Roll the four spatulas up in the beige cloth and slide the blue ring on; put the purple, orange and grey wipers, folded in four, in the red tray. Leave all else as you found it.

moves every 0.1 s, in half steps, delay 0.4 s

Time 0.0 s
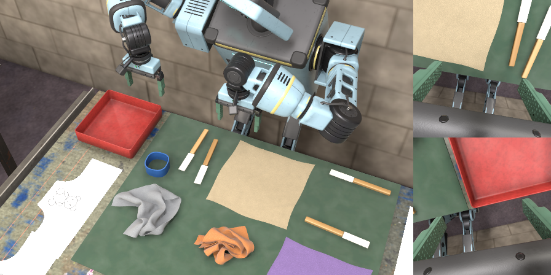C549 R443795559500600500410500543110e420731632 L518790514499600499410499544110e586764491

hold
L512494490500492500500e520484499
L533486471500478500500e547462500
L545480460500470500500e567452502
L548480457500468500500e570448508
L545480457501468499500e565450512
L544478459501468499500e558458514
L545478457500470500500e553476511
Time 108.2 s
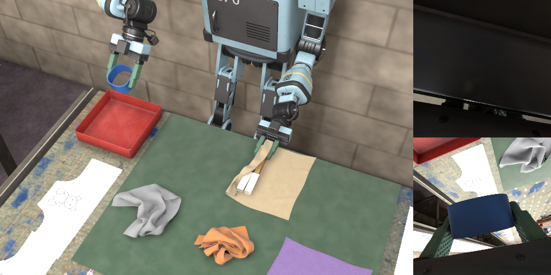C549 R432758527467577445586500448074e405726620 L538826510457500410590500457033e590810630

L500500500
hold
hold
hold
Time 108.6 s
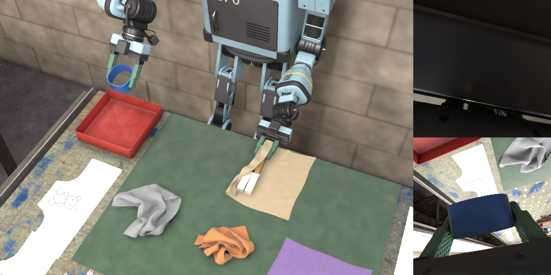C549 R432758527467577445586500448074e405726620 L538826510457500410590500457033e590810630

hold
hold
hold
hold
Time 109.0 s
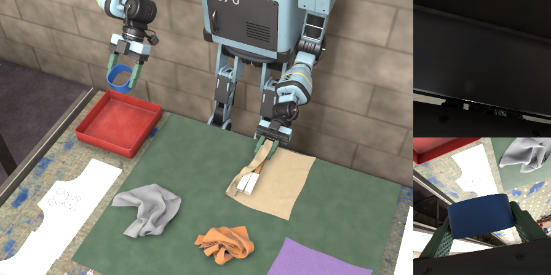C549 R432758527467577445586500448074e405726620 L538826510457500410590500457033e590810630

hold
hold
hold
hold
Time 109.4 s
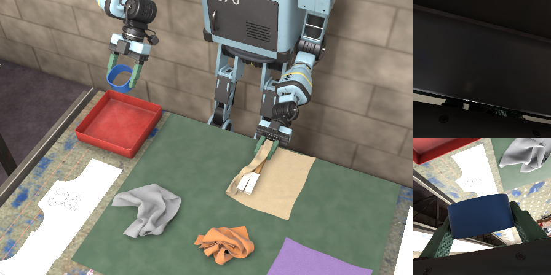C549 R432758527467577445586500448074e405726620 L538826510457500410590500457033e590810630

hold
hold
hold
hold
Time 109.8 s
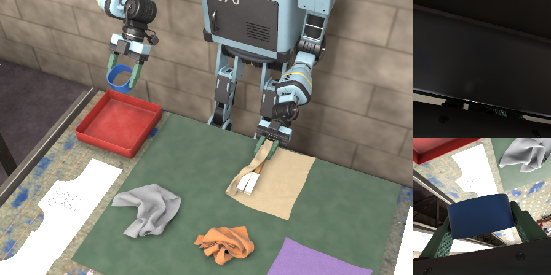C549 R432758527467577445586500448074e405726620 L538826510457500410590500457033e590810630

hold
hold
hold
hold
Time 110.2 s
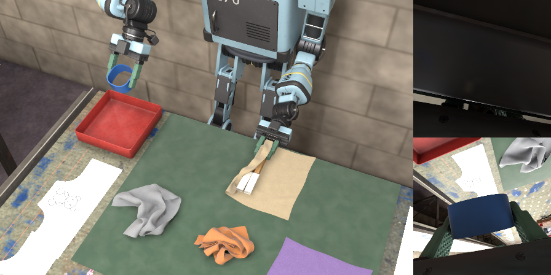C549 R432758527467577445586500448074e405726620 L538826510457500410590500457033e590810630

hold
hold
hold
hold
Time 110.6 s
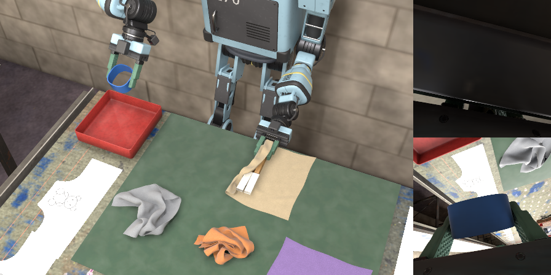C549 R432758527467577445586500448074e405726620 L538826510457500410590500457033e590810630

hold
hold
hold
hold
